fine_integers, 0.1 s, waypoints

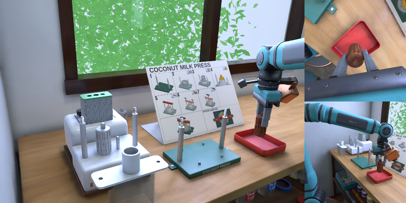R 476 -194 919, 0 0 -100, 87 -49 0, 39. Camera -53 550 1265, 83 -46 -32, -48 -88 2
47560,-19441,91930,27095,15871,-16,3922

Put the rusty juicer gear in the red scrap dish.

47543,-19456,90907,27113,15904,26,2920
